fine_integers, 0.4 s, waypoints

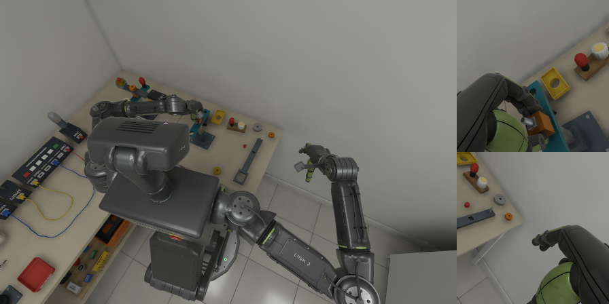R 301 -411 305, 0 0 -100, 97 26 0, 96, tips 15 -12 123, 23 106 124, 6 106 125, -10 40 66, -21 39 60. L 478 100 194, 1 -1 -100, -99 15 -1, 20, tips 16 -27 124, 24 -61 126, 7 -62 125, -10 -42 56, -22 -42 51. Base. Camera -96 -225 1017, 46 14 -88, 27 -96 -1
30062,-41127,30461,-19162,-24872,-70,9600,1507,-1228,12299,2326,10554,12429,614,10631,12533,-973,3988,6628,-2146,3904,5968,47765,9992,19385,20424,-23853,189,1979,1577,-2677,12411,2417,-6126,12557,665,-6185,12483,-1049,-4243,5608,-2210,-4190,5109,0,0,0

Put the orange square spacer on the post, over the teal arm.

30058,-41076,30431,-18999,-25021,-88,9600,1492,-1201,12307,2312,10563,12425,594,10632,12533,-979,3991,6610,-2129,3905,5964,47662,10008,18783,20453,-23898,303,523,1675,-3980,12110,2317,-5426,12357,565,-5587,12283,-1071,-4265,5594,-2092,-4010,5247,64,7,-1
